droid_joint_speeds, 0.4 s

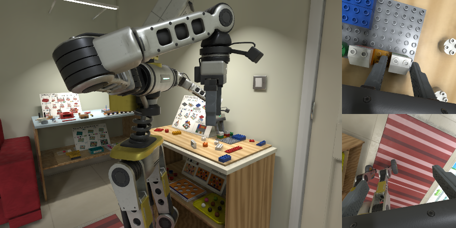R joints 106 75 -83 117 -75 108 -136, 349 -330 350, 0 0 -100, 0 -100 0, 110. L joints 91 99 -124 87 110 -47 -60, 297 556 64, 24 -18 -96, -58 -81 1, 40. Torso joints 481. Base. Camera 402 -811 442, -31 93 -18, 95 31 -2

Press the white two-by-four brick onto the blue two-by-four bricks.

[0.00, 0.00, 0.00, 0.00, 0.00, 0.00, 0.00, 0.00, 0.01, 0.06, 0.10, 0.05, -0.07, -0.10, 0.04, 0.63, 0.001, 0.000, 0.000, 0.000]
